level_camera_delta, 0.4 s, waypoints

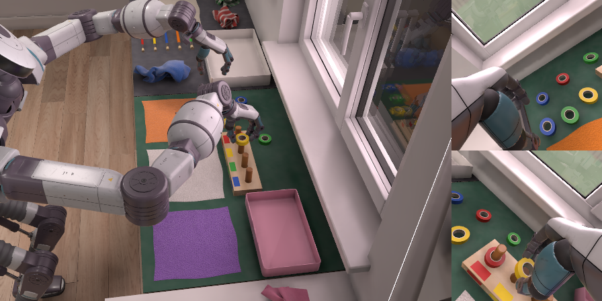R 106 1188 1320, 1 100 -1, 91 -1 41, 39, tips 22 28 153, 30 87 154, 6 88 154. L 1 1140 1638, -1 100 0, -99 -1 -17, 62, tips 21 -16 153, 30 -99 155, 5 -99 155. Base. Camera 1287, 3 69 72, 100 -4 0

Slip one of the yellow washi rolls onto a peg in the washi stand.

R500517500500500500485t501514497i499491498m500496499 L500500500500500500501t500500500i500500500m500500500 B500500500
